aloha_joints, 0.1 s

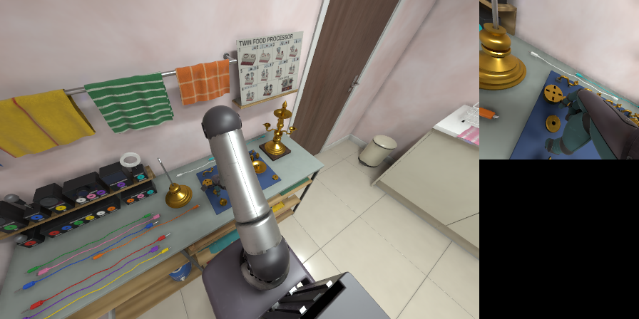R joints 6 50 -4 121 -19 -30 23, 503 -25 864, 2 14 -99, 99 -13 1, 44, tips 15 6 124, 15 88 126, 6 44 74, -10 41 66, -22 40 59. Torso joints 770. Base. Camera 11 113 1655, 58 -35 -74, -52 -86 0
[0.096, 0.870, -0.075, 2.103, -0.334, -0.516, 0.405, 0.46, 0.015, 0.006, 0.124, 0.015, 0.088, 0.126, 0.006, 0.044, 0.074, -0.010, 0.041, 0.066, -0.022, 0.040, 0.059, 0.770, 0.000, 0.000, 0.000]

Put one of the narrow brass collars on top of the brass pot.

[0.096, 0.885, -0.076, 2.096, -0.332, -0.525, 0.403, 0.38, 0.015, 0.010, 0.124, 0.015, 0.079, 0.126, 0.006, 0.044, 0.074, -0.010, 0.041, 0.066, -0.022, 0.040, 0.059, 0.770, 0.000, 0.000, 0.000]
